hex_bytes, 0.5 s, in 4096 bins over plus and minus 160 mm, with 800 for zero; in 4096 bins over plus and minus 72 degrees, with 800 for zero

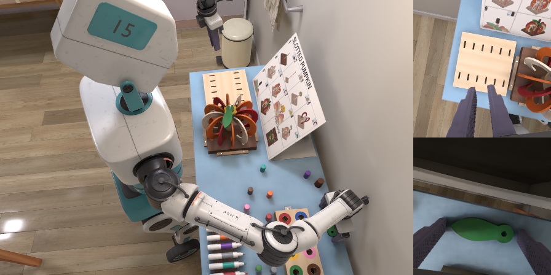R 393 1123 259, 8 100 1, 16 0 -99, 119. L -11 834 894, 13 99 6, 42 0 -91, 19. Base. Camera 1138, -5 87 49, 100 6 0

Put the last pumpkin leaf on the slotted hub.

7FF7FF8007FF80080749F800800800800800800DA0800800800
